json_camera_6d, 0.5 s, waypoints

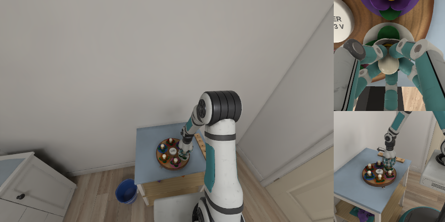R 138 326 874, 0 78 63, 73 43 -53, 21, tips 0 -19 146, 16 -9 146, 13 12 146, -8 17 146, -19 -2 146. Base. Camera 873, 0 -77 -63
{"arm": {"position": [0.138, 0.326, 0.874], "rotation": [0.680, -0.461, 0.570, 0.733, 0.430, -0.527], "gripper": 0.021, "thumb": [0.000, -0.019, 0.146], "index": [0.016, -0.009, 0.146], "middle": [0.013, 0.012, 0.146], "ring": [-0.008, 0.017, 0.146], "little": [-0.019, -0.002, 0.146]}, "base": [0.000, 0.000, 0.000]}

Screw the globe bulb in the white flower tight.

{"arm": {"position": [0.139, 0.324, 0.870], "rotation": [0.957, -0.181, 0.225, 0.289, 0.607, -0.740], "gripper": 0.006, "thumb": [0.001, -0.010, 0.142], "index": [0.009, 0.001, 0.141], "middle": [0.001, 0.008, 0.140], "ring": [-0.008, 0.004, 0.141], "little": [-0.005, -0.009, 0.140]}, "base": [0.000, 0.000, 0.000]}
